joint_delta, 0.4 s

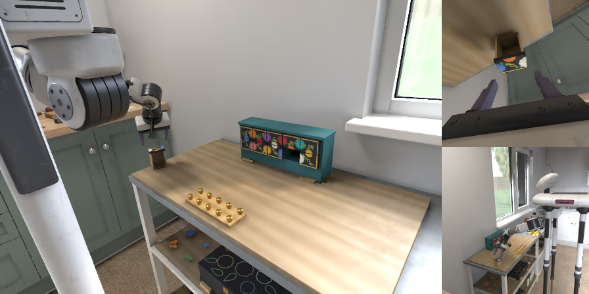R joints -107 108 109 135 -52 -72 70, 524 352 129, 20 54 -82, -94 35 0, 76. Torso joints 650. Base. Camera 99 -490 427, 63 69 -36, 71 -70 -8

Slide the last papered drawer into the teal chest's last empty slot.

R509484521499526495485500 B500500500
